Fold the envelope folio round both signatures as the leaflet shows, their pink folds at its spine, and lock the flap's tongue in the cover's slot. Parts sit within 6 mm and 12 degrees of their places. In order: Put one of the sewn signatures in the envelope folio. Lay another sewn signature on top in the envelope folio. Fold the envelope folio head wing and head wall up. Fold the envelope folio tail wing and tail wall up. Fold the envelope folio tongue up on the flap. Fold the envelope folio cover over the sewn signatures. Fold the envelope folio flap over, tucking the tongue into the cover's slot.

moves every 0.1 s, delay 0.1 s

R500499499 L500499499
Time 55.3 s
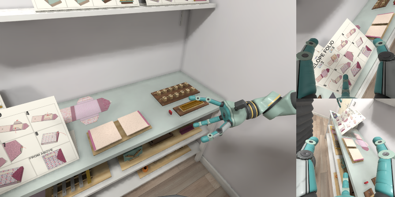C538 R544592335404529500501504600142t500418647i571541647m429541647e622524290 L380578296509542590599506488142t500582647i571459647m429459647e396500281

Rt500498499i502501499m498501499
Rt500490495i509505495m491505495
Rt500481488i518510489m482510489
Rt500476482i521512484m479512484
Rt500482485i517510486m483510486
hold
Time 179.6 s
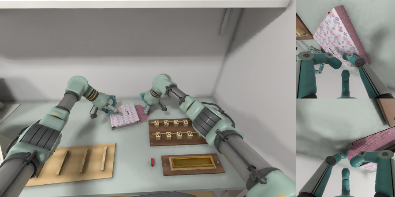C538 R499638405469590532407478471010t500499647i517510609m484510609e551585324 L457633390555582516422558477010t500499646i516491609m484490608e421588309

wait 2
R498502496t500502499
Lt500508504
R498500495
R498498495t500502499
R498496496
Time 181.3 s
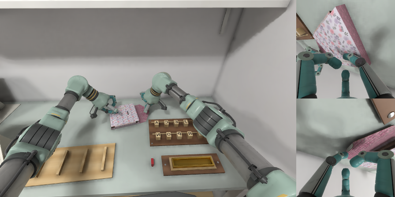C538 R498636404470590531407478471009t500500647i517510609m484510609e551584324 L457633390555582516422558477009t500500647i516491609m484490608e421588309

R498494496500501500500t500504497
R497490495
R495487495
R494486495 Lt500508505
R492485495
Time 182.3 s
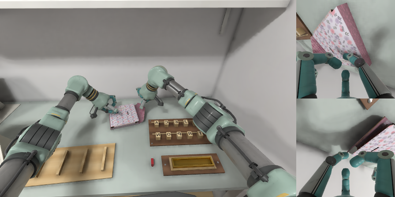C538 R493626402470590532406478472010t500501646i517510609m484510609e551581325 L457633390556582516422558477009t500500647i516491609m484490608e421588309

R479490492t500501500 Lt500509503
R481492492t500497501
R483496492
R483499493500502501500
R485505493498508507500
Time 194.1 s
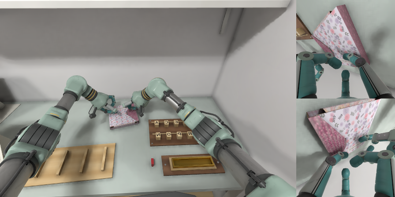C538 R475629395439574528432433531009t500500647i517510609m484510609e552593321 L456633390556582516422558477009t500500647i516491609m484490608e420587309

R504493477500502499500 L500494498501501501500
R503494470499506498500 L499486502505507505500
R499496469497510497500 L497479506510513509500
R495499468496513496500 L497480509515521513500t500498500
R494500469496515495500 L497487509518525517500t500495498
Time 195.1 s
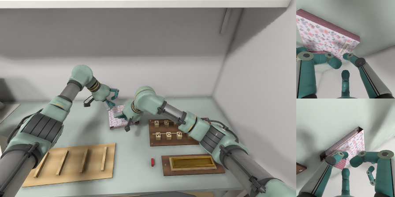C539 R473628371459583538440444557009t500500647i517510609m484510609e557599318 L453626397536590524412525541009t500500647i516491609m484490608e424580312

R489504474496514496500 L497499509516531519500
R487508481497510497500 L497500509515532519500
R484512488 L498501509514533519500
R483515494 L498503508512533519500
R484514496 L498504508512533519500
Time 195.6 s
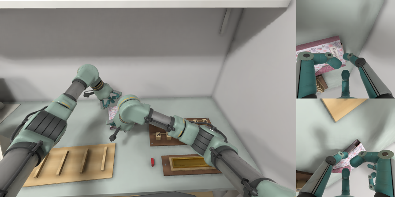C538 R467632361471587541450450570009t500500647i517510609m484510609e549600317 L451626403524591533444486581009t500500647i516491609m484490608e427579314

R489509497 L498506508511533519500
L498509507511532518500
L499516504508524514500
L499521500506515509500
L501516498503507505500
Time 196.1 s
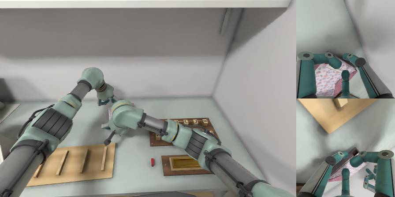C539 R463636361471587541450450571009t500500647i517510609m484510609e545602316 L449631408516591538498461592009t500500647i516491609m484490608e431578315

L500507497
hold
hold
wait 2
R499498503 L502498493
R498498507 L503498488
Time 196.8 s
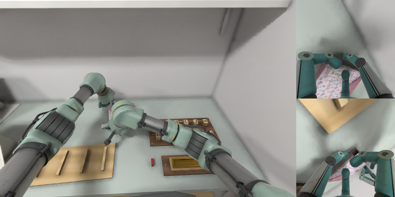C539 R463636361471587541450450570009t500500647i517510609m484510609e545602316 L449635408514591540505459591009t500500647i516491609m484490608e431580314

R498498509 L503498486
R499499507 L502498488
R499499505 L503498491
R500498503 L502498493
R500498502 L502498495
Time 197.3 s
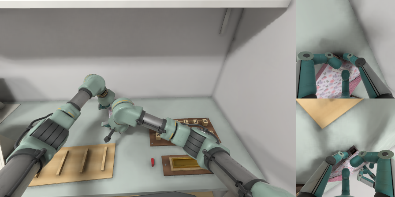C538 R462636364471587540449450571009t500500647i517510609m484510609e543601316 L450635404514591540505459591009t500500647i516491609m484490608e426586311

hold
hold
Rt500501500
hold
hold
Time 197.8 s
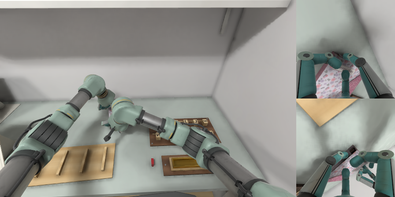C538 R461636365471587541450450571010t500499647i517510609m484510609e543600316 L450635403514591540505459591009t500501647i516491609m484490608e425586311

Lt500499499
L501497497
L501497496
L501497496
Lt500498499
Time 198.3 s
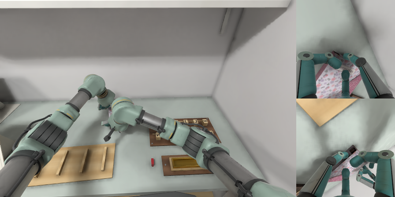C539 R461636365471587541450450571009t500500647i517510609m484510609e543600316 L450635403514591540505459591010t500501647i516491609m484490608e425587311

hold
Rt500501499 L501498498t500497499
hold
hold
hold
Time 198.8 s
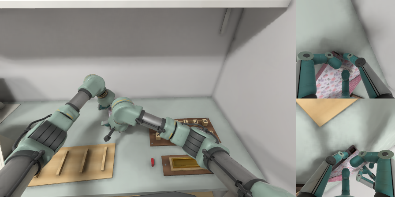C539 R461636365471587541450450571010t500500647i517510609m484510609e543600316 L450635403514591540505459591009t500500647i516491609m484490608e425587311

hold
hold
R503498493 L500497503
R505495488 L498494507
R510485485 L494481507
R515472486501501500500 L491468502501499499500t500501500
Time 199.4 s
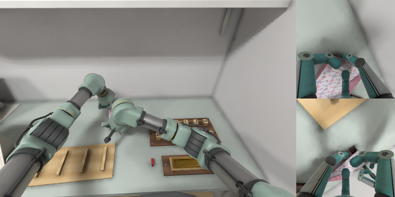C539 R463635362471587541450450570010t500501646i517510609m484510609e544601316 L450634405514591540505459591010t500499646i516491609m484490608e427585312

R519462487503501502500t500499500 L487459493502498498500
R522459489504502503500 L484456484504496497500
R524458490505502504500 L482457477505495496500
R523459492506503504500 L483460476505494495500
R516472494 L489473483
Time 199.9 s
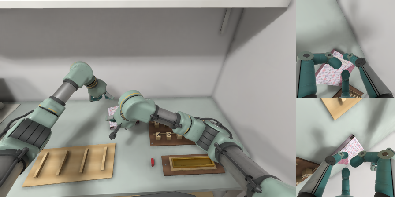C538 R472618357468583547454444568010t500500646i517510609m484510609e553596319 L443615400516588546498454589009t500500646i516491609m484490608e415583309

L496487492
R502497499
hold
hold
hold
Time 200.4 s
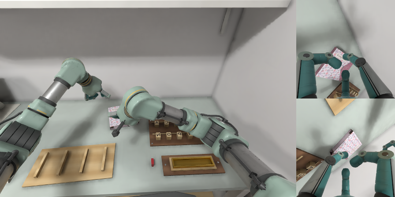C539 R475613357468581549455441568010t500500646i517510609m484510609e557593320 L440611398517587547495453588009t500500646i516491609m484490608e409583306

Rt500500501
Rt500488505i503501511m497502511
Rt500465509i517510531m482510531
Rt500436504i540523537m460523537
Rt500438497i548528525m451528525
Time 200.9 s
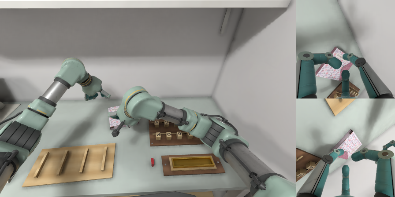C538 R475613357468581549455441568038t500477654i525515631m475515630e557593321 L440611398517587547495453588009t500500646i516491609m484490608e409583307

Rt500453491i535520509m465520509
Ri519511499m481511499
Ri508504498m492504498
Rt500497499m496502499
Rt500498500
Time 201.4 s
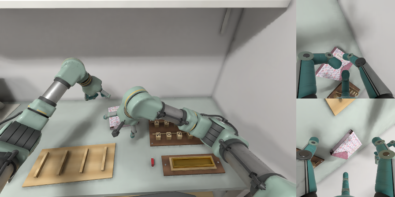C538 R475613357468581549455441568142t500419647i570540647m430540647e557593321 L441611398517587547495453588009t500500646i516491609m484490608e409583307

Rt500499500
Lt500501501m500500501
Rt500501500 Lt500512505i503498511m497498512
Lt500538509i518490531m483490531
Lt500560505i540477537m460477537
Lt500564496i549472525m452472525
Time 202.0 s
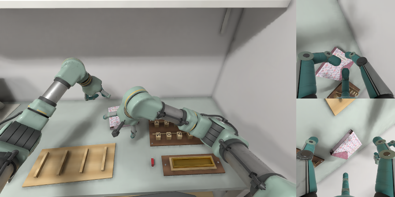C538 R475613357468581549455441568142t500418647i571541646m429541646e557593321 L441611398517587547495453588024t500514652i520488622m480488622e409583307

Lt500543493i535480509m465480509
Lt500525493m483491500
Li508496499m492496499
Lt500505498
Lt500502499
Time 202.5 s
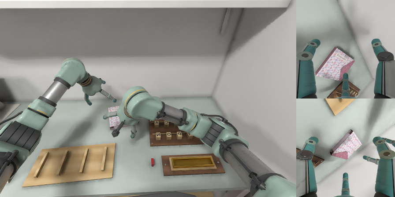C538 R475613357468581549455441568142t500418647i571541646m429541646e557593321 L441611398517587547495453588142t500581647i568461647m432461647e409583307

hold
hold
hold
Lt500499500
hold
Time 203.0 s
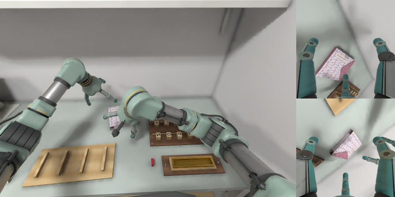C538 R475613357468581549455441568142t500418647i571541646m429541646e557593321 L441611398517587547495453588142t500583646i571459647m429459647e409583307

hold
hold
hold
hold
hold
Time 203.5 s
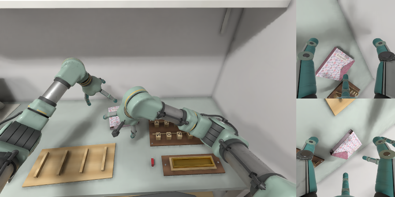C538 R475613357468581549455441568142t500418647i571541646m429541646e557593321 L441611398517587547495453588142t500582647i571459647m429459647e409583307

done
